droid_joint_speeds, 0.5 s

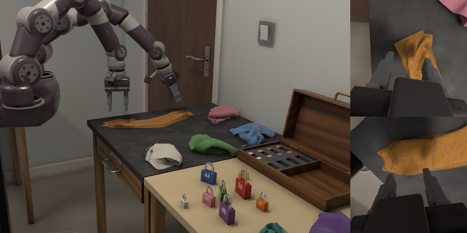R joints -35 24 21 102 1 32 -51, 374 29 897, 1 1 -100, 100 -9 1, 52. L joints -7 42 18 73 -14 26 27, 627 146 900, 38 6 -92, 15 -99 0, 54. Torso joints 674. Base. Camera 314 -1503 1363, 18 93 -31, 98 -18 2

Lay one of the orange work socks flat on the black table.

[0.06, -0.10, -0.03, 0.06, 0.00, 0.07, -0.06, 0.45, -0.01, -0.09, -0.03, 0.05, 0.08, 0.13, -0.07, 0.43, 0.000, 0.000, 0.000, 0.000]
